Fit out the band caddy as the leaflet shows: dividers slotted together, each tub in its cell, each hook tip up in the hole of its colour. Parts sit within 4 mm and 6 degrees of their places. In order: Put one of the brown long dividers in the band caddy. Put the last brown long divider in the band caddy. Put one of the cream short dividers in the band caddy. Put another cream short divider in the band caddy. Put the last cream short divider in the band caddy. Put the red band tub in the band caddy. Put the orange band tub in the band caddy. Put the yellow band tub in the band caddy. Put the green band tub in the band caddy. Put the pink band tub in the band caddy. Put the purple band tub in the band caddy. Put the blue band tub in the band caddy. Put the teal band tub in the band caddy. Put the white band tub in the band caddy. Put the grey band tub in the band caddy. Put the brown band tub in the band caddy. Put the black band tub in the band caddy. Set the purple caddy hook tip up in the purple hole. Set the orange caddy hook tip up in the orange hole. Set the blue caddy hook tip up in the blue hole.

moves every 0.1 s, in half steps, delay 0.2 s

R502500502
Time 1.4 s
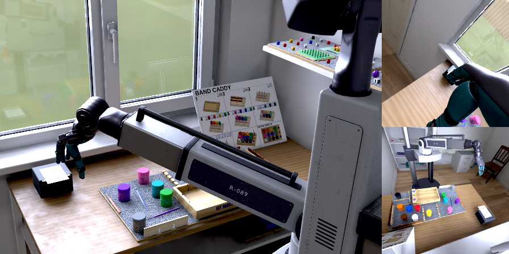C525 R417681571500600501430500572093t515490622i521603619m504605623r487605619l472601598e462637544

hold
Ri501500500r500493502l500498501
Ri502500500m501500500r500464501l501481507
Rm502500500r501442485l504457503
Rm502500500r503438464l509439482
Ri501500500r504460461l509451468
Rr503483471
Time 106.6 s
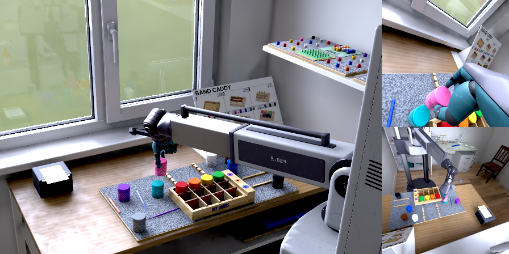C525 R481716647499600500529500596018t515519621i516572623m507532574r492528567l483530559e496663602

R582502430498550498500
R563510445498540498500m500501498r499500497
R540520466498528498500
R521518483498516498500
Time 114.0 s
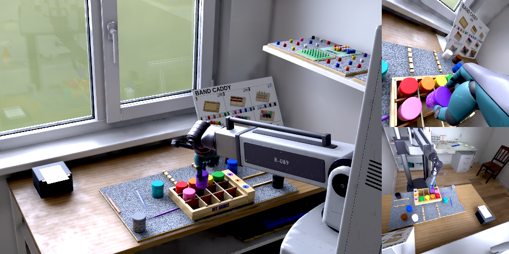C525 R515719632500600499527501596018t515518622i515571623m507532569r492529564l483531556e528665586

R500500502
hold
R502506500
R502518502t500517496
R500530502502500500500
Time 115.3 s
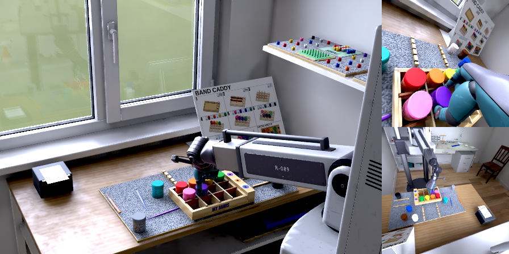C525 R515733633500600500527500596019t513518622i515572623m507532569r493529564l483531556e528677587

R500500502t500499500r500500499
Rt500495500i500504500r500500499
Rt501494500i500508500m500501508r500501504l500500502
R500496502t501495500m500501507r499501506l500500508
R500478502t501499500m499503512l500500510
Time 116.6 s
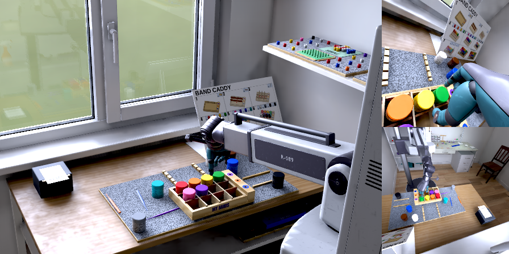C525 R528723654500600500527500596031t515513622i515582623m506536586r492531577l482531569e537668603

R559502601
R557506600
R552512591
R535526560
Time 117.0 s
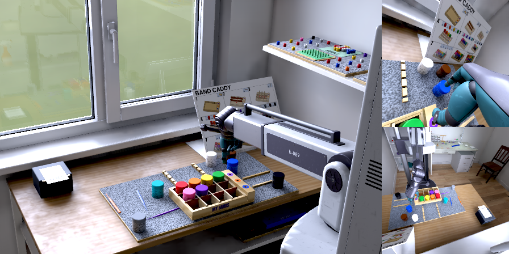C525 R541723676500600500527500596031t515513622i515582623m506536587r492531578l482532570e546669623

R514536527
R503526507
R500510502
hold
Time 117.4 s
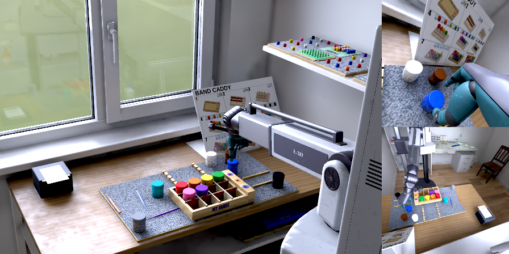C525 R547728686500600500527500596031t515513622i515582623m506536587r492531578l482532570e552673635

hold
R498500500
hold
R498500500
hold
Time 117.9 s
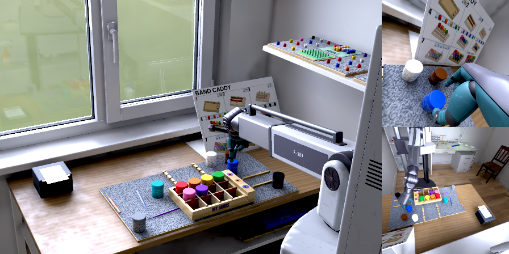C525 R547729687500600500527500596031t515513622i515582623m506536587r492531578l482532570e552674635

hold
hold
R500512500
R500524498t500501500i500501500
R500528500t500504500i500498500
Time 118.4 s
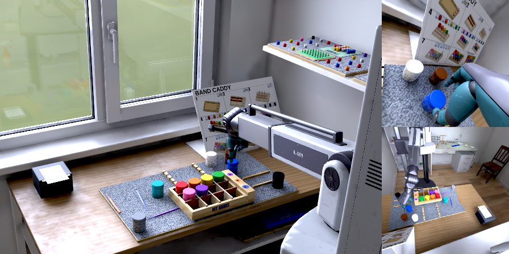C525 R547729686500600500527500596031t515513622i515582623m506536587r492531578l482532570e552674635

R498524500t500507500i500494500
R498516500t500510500i500491500
R500510500t500509500i500490500
hold
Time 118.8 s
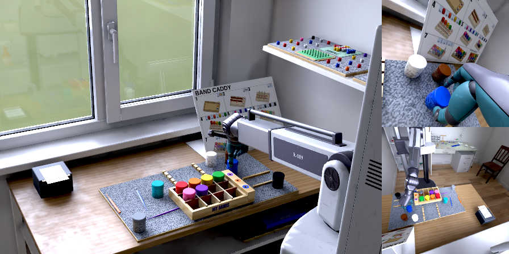C525 R547735686500600500527500596025t515517622i515579623m506536587r492531578l482532570e552679635

Rt501497500i501494500l501500500
Rt501503499i502488499m500499497r500499497l501500497
Rt501510497i502484498m500498496r500499496l502499496
R498498502t501514497m500498496r500499496
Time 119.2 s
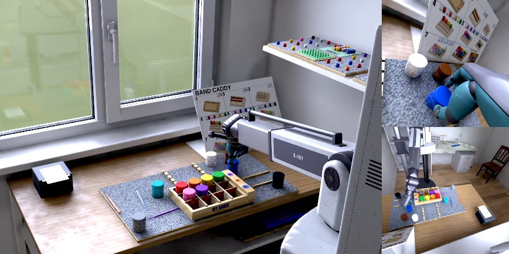C525 R547735686500600500527500596021t515519622i515575623m506536587r492531578l482532570e552680635

R498476500t501520495i501484497m500498496r500499496l502499496
R497450495m500498496r500499496l501499496
R488426474500498500500t501518496i502483497m500498496r500499496l501499496
R478420446t501516497m500499496r500499496l501499496
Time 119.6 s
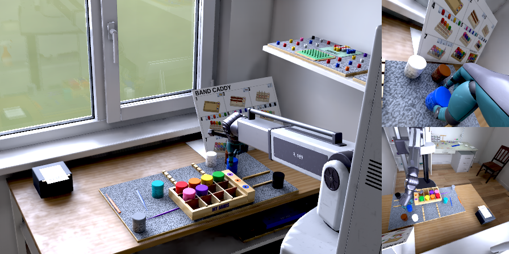C525 R547732686500600500527500596019t515518622i515571623m506534582r492530574l483531565e552678635

R466438420m500499496r500499496l501500497
R457462400m500499496r500499496l501500497
R454484392m500499496r500499496
R453496389498500500500m500499496r500499496l500501498
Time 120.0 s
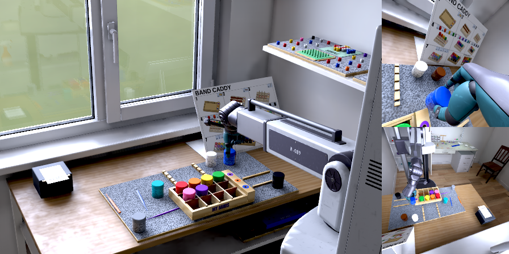C525 R541718672500600501526499597018t515518622i515571623m507532577r492529569l484530560e549665624

R454502392
R456504396m500500497r500500497l500501499
R466514422
R479522452
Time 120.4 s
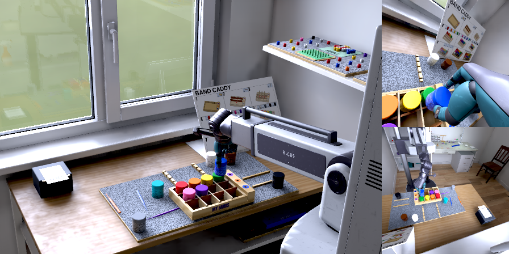C525 R532716648500600501526499597018t515518622i515571623m507531573r492528566l483531557e542663602

R489516478m500501498r499501498
hold
R500502502
hold
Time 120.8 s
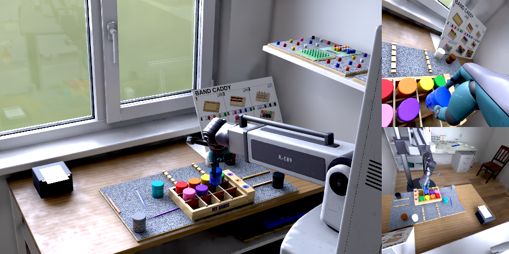C525 R528719639500600501526499597018t515518622i515571623m507532571r492528565l483531557e539665591

hold
hold
hold
R502502502
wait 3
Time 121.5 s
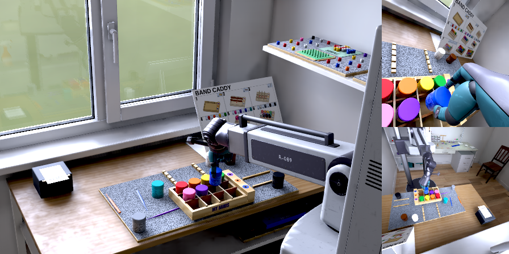C525 R528719639500600500526500597018t515518622i515571623m507532570r492528565l483531557e539665591

R496510501
R494522501
R496536501
R498544502
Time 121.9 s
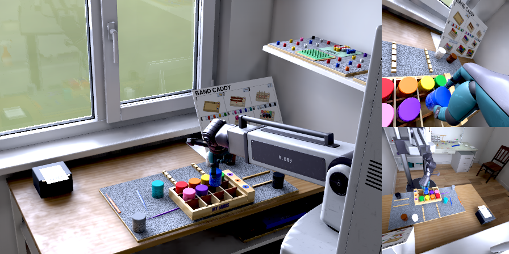C525 R527721639500600500526500597018t515518622i515571623m507532570r492528565l483531557e539666591

R500546502
R500542502t500513497i502487498
R500532502t500504500i501496500r500500499
R500520502t500499500i500501500r500500499
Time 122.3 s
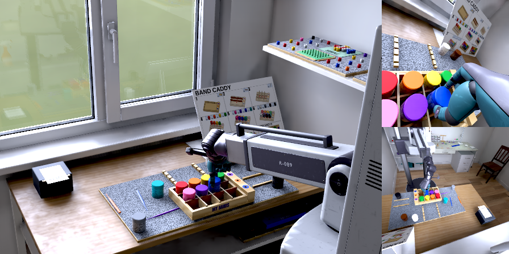C525 R527730639500600500526500597018t515518622i515571623m507532570r492528565l483531557e538673592

Rr499500500
R500502500t500499500r499500500
Rt500499500i500501500r500500499
Rt500497500i500503500r500500499
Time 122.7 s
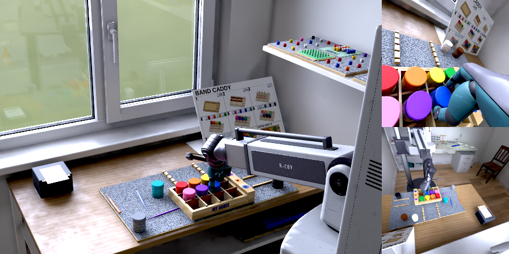C525 R527734639500600500526500597021t515517622i515573623m507532570r492528565l483531557e538677592

Rt500494500i500509500m500500504r500500503l500500503
R498498502t500494500i500509500m500501507r500501506l499500505
R494474501t500497500m500502512l499501510
R484450501t500501500i500502500l500500506
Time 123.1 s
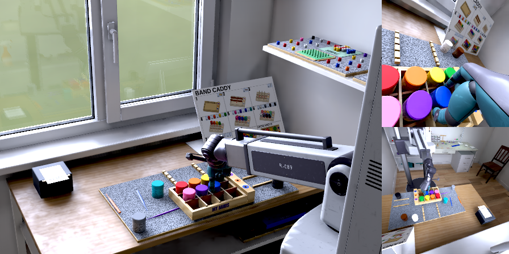C525 R527734639500600500526500597028t515513622i515579623m507532572r492528567l483531558e538677592

R443454503m500502506r500501503l500501503
R395472508m499502504r500501503l501500505
R369488508l500501506
R363498507m500501503r499501503l500500504
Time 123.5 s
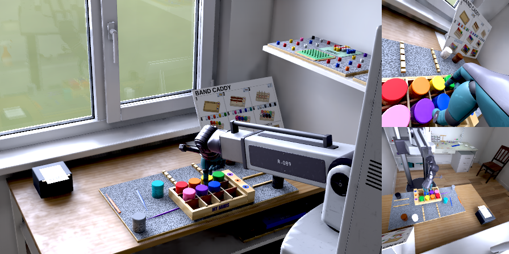C525 R518725639500600500526500597031t515512622i515583623m507535582r492530572l482531565e533671592

R365502507r499501503l500501502
R371504508m500501502l500501502
R402518505
R437530502
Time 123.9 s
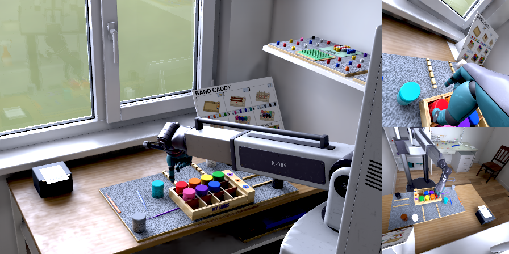C525 R489725641500600500526500596032t515513622i515583623m507536585r491531577l482532569e506670596

R471524502m500500501
hold
hold
hold
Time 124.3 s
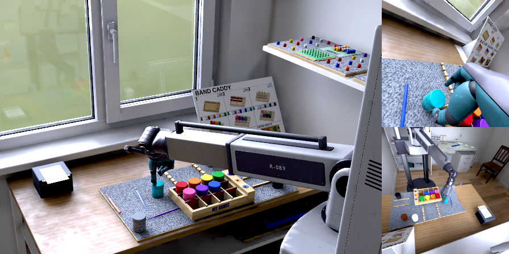C525 R477729641500600500526500597032t515513622i515583623m506536586r491531578l481532570e492674597

R502500502
hold
R502500502
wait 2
R500510502
R498522502t500501500
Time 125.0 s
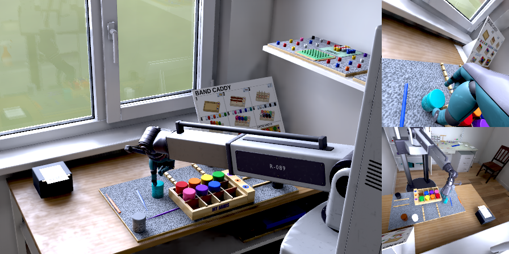C525 R477729641500600500526500597032t515513622i515583623m506536587r491531578l481532570e492674598

R498526502t500505500i500497500
R500524502t500508500i500493500
R502518502t500510500i500491500
R502510502t500508500i500490500
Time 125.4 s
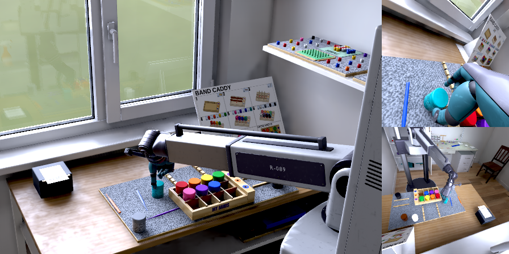C525 R476733641500600500526500597030t515514622i515582623m506536587r491531578l481532570e492677598

R500504500t500501500i500499500
R500502500t500499499i500494499m500500499r500500499l501500500
Rt500505498i501488499m500498496r500499496l502499497
Rt501511497i502483498l502499496
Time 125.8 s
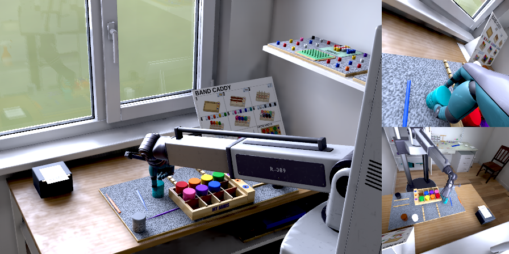C525 R476735641500600500526500597021t515520623i515576623m506536587r491531578l481532570e492680598

R502496502i502487498m500498496r500499496
R502474502t502518496i502484497m500498496r500499496l502500496
R502448502m500498496r500499496l502500496
R506426501m500499496r500499496
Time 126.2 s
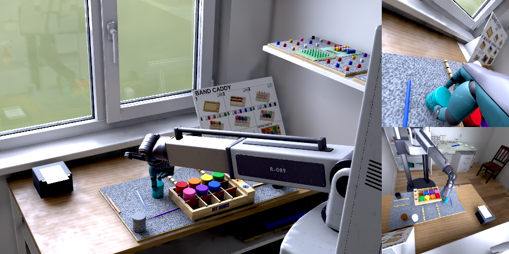C525 R477735641500600500526500597020t515518622i516572623m506535583r491530575l482531567e492680598

R520418501t501516497m500499496r500499496l501500496
R560438505m500499496r500499496l501500496
R602464508t502516496m500499496r500499496
R624484510t502517496m500499496r500499496l500500497
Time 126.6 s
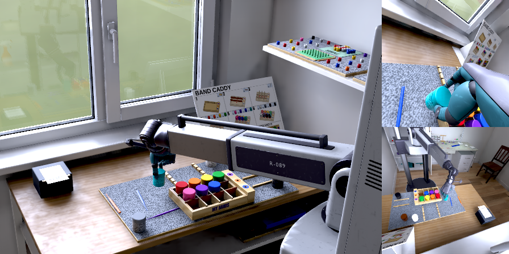C525 R478723641500600500526500597019t515519622i516572623m506533579r492529571l483531563e494667597

R626494510m500499496r500500496
R626500510
R628502510t502516497m500500497r500500497
R626502510
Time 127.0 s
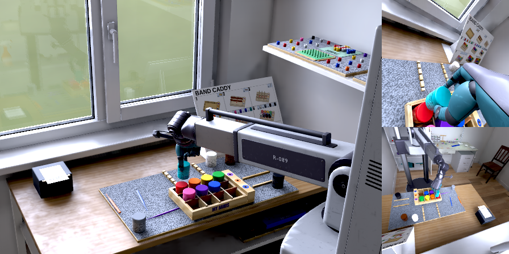C525 R503716643499600500526500597018t515519622i516572623m507532574r492528567l483531558e517663597

R620502511
R590512508
R556520505
R526516504
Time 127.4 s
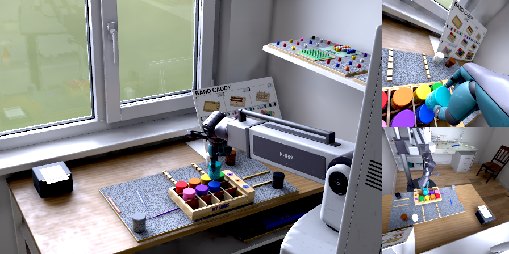C525 R530716645499600500526500597018t515519622i516572623m507532571r492528565l483531557e541662597

hold
hold
hold
hold
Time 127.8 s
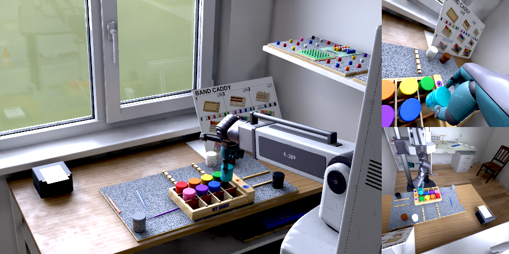C525 R538719646500600500526500597018t515519622i516572623m507532571r492528565l483531557e548665597

hold
R498500500
hold
hold
hold
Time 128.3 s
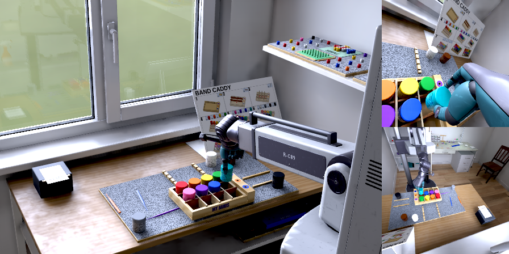C525 R538719645500600500526500597018t515519622i516572623m507532571r492528565l483531557e547665596

R502514502
R504526501
R502538500
R500544502
R500546502
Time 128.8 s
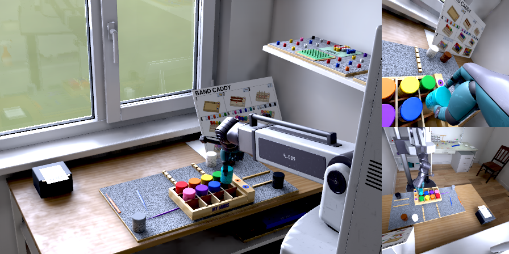C525 R538722645500600500526500597018t515519622i516572623m507532571r492528565l483531557e547667596

R500542500t502513497i501488498m500501499
R500532500t500504500i500496500m500500499r500500499
R500520502t500499500i500501500m500500501r500500501
Rm500500501r499500500
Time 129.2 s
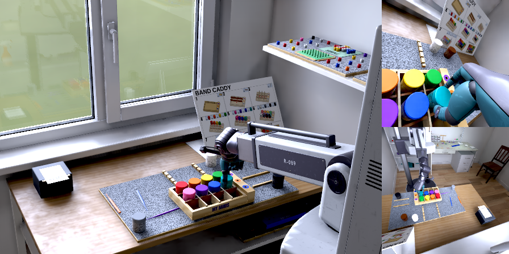C525 R538731645500600500526500597018t515519622i516572623m507532570r492528565l483531557e547675597

Rt500499500m500500501r500500499
Rt500499500i500501500r500500499
Rt500497500i500503500
Rt500494500i500508500m500501503r500500503l500500503
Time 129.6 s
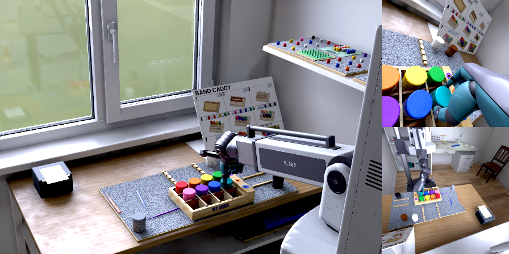C525 R538734645500600500526500597021t515517622i515574623m507532571r492528566l483531557e547677597

Rt500495500m500502509r500501506l500500505
R500482502t500498500m500502511l500501510
R497458508m500502511r499503508l500501506
R491454543m500502507
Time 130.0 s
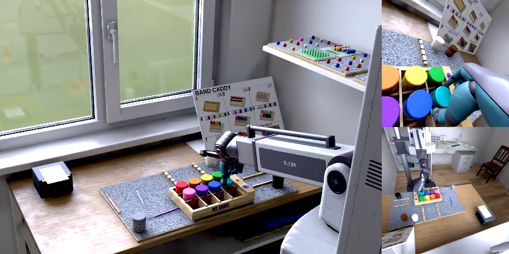C525 R538734645500600500526500597027t515513622i515579623m507532572r492528567l483531558e547677597

R483464584m500502505r499502504l500501502
R476482610r500501503l500501505
R473494619
R472500623
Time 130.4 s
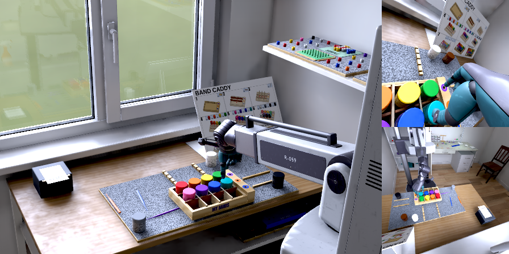C525 R537725654500600500526500597031t515512622i515582623m507535585r491531576l482532566e545670605

R475502622
R473504619l500500501
R474506613
R482516586
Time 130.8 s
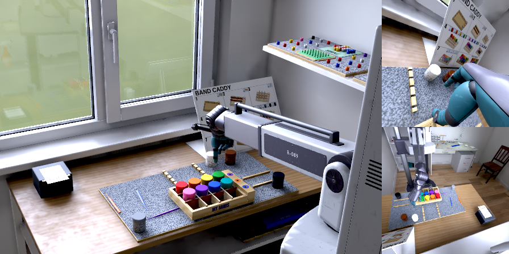C525 R531724680500600499526501597032t515512622i515582623m507536587r491532579l482532570e538670631

R489526555
R494522525
R497510508
hold
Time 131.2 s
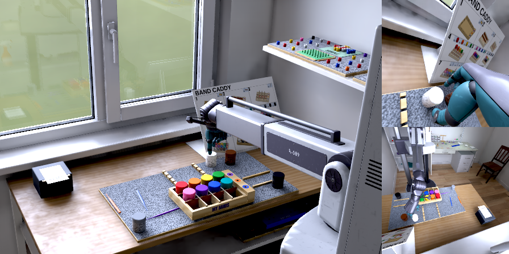C525 R527728699500600499526501597032t515512622i515582623m507536587r491532579l482532570e534673649

hold
hold
hold
R500512502
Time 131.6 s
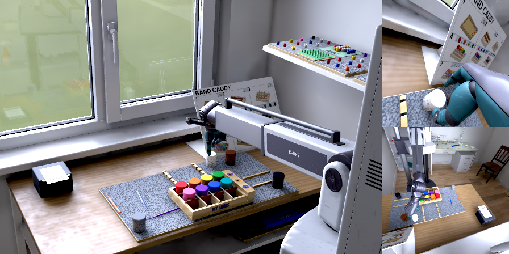C525 R527729700500600500526500597032t515512622i515582623m507536587r491532579l482532570e534675650

R500522502t500502500i500498500
R500524502t500506500i500494500
R500522502t500509500i500491500
R500516502t500511500i500495500
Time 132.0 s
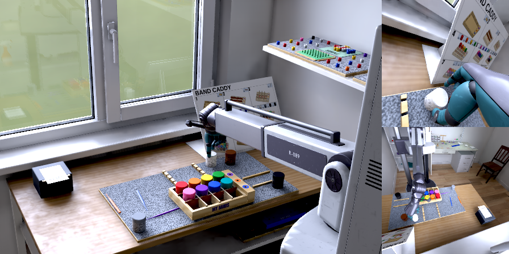C525 R527732700500600500526500597030t515513622i516581623m507536587r491532579l482532570e534677650

R500510500i500495500
Rt500496500i500497500
Rt500500499i500490499m500500498r500499497l500500499
Rt501507497i502484498m500498496r500499496l501499496
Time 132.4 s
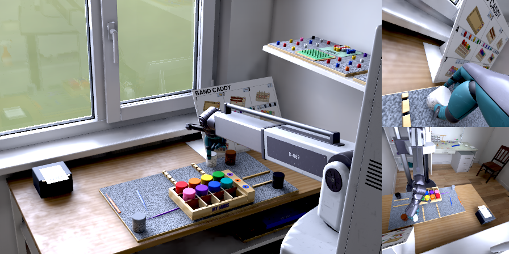C525 R527735701500600500526500597020t515521623i515576623m507536587r491532579l482532570e534680650

Rt501513497i501486498m500498496
R500496500t501518496i501486498m500498496r500499496l502499496
R500472500500502500500m500498496r500499496l502500496
R497444491500506500500i502485497m500498496r500499496l501500496
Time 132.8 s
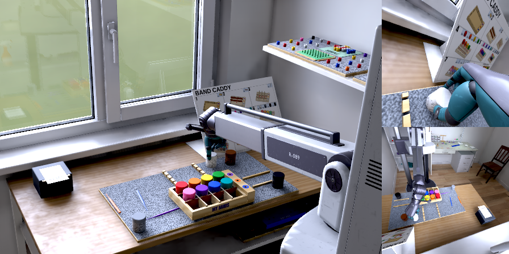C525 R527735701500600500526500597020t515518622i516571623m507534583r491531575l483531566e534680650

R492422462500512500500t501515496m500499496r500499496l501499496
R487418427500518500500m500499496r500499496l500499496
R482440398500520500500t502515497m500499496r500499496
R479470379498520500500m500499496r500499496l500500498
